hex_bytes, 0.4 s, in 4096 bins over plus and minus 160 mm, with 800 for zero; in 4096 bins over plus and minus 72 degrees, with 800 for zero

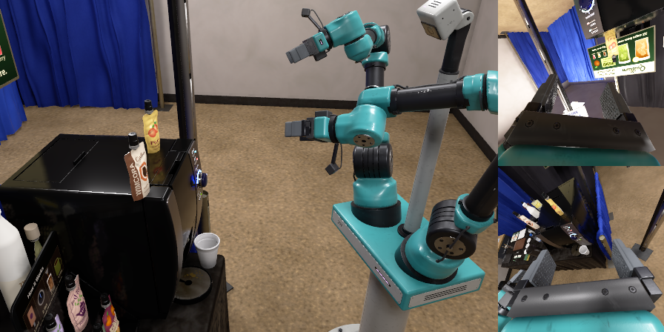R 137 361 1315, -89 44 -14, -1 29 96, 94. L 128 483 1025, -82 29 49, -57 -47 -68, 72. Camera 1007, 0 50 87, 100 0 0

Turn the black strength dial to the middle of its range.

800800800800800800000963785ADC78D7F74FA4C3
